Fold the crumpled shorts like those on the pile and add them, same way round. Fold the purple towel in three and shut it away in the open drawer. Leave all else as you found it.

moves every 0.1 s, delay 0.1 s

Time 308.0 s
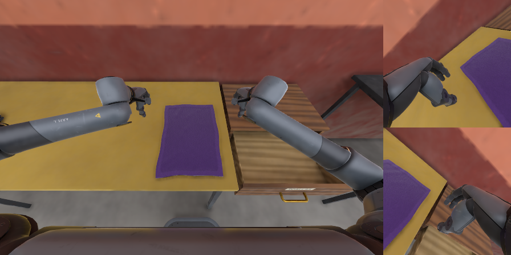C553 R549612361500600508501492600051t517513624i527580625m506581625r484581621e609588267 L448613362500600509499509400051t517487624i527419625m506419625r484420621e378561273 E500553

R488506517499500500500 L509504517
R486506520 L510507519
R485508521 L510509521499499500500
R485510522500499500500 L510510521
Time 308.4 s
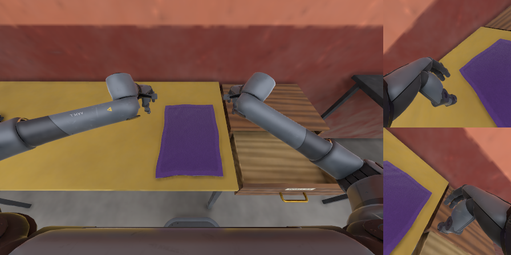C553 R544615368500600507501493600051t517513624i527580625m506581625r484581621e603590275 L452615369500600508499508400051t517487624i527419625m506419625r484420621e383565279 E500553

R486511521 L510510521
R487511520500500500500 L510511521
R487512520499500500500 L510512520500500500500
R487513520 L509513519
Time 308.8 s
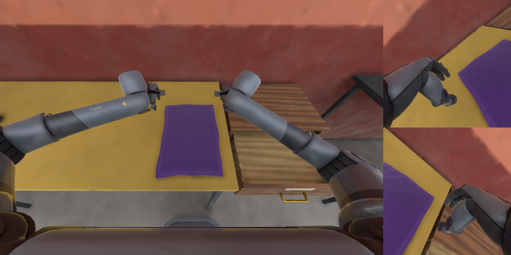C553 R538620378500600507500493600051t517513624i527580625m506581625r484581621e596592282 L456620378500600506500506400051t517487624i527419625m506419625r484420621e390570287 E500553

R488513520t500501500r500499500 L508514519499500500500t500499500e515505513
R489514519 L508514519e516504513
R490515518500500500500 L508514518
R490515517 L508515517500499499500
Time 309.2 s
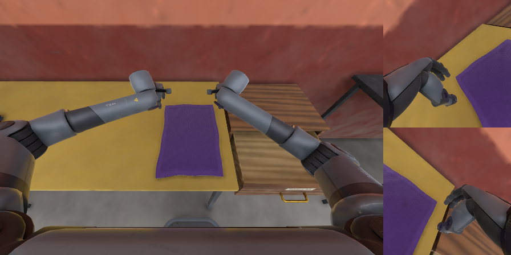C553 R533626386500600505500495600050t517513624i527580625m506581625r484581621e588592288 L460626386500600505500505400051t517487624i527419625m506419625r484420621e397573293 E500553

R490516517500499500500 L507516517
R491516517 L506516516500500500500
R492516516499500500500m500499500 L506516516499500500500i500501500m500501500
R493516515 L506516515
